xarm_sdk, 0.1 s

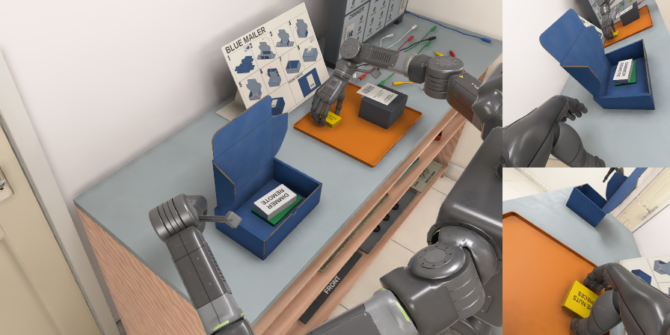R 580 -368 23, 0 0 -100, 12 99 0, 64, tips 15 8 125, 21 86 125, 4 87 125, -12 87 121, -28 89 109. L 514 317 144, 4 -6 -100, -60 80 -7, 85, tips 15 4 125, 21 -97 126, 4 -97 125, -13 -97 122, -27 -96 107. Base. Camera 28 738 952, 45 -56 -69, -78 -63 0
right.set_servo_cartesian([580.3, -368.5, 22.5, 179.9, -0.2, 172.9])
right.set_gripper_position(563)
right.move_thumb(15.3, 7.9, 124.7)
right.move_index(21.0, 86.5, 125.5)
right.move_middle(3.9, 86.6, 125.3)
right.move_ring(-12.0, 87.4, 121.4)
right.move_little(-27.6, 89.1, 109.3)
left.set_servo_cartesian([513.6, 316.8, 143.6, -176.1, -0.1, -142.9])
left.set_gripper_position(754)
left.move_thumb(15.3, 3.6, 124.5)
left.move_index(21.0, -96.5, 125.5)
left.move_middle(3.8, -96.6, 125.2)
left.move_ring(-12.7, -97.0, 121.8)
left.move_little(-27.5, -96.1, 106.5)
base.move(0.0, 0.0, 0.0)

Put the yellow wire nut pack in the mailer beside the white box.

right.set_servo_cartesian([580.3, -368.6, 22.6, 179.9, -0.2, 172.9])
right.set_gripper_position(483)
right.move_thumb(15.4, 12.6, 124.7)
right.move_index(21.0, 81.7, 125.4)
right.move_middle(3.9, 81.2, 125.3)
right.move_ring(-12.0, 82.6, 121.4)
right.move_little(-27.6, 86.3, 109.2)
left.set_servo_cartesian([513.6, 316.7, 143.5, -176.1, -0.2, -142.9])
left.set_gripper_position(756)
left.move_thumb(15.1, 4.0, 124.5)
left.move_index(20.7, -97.4, 125.5)
left.move_middle(3.8, -96.8, 125.2)
left.move_ring(-12.7, -97.2, 121.8)
left.move_little(-27.7, -97.8, 106.7)
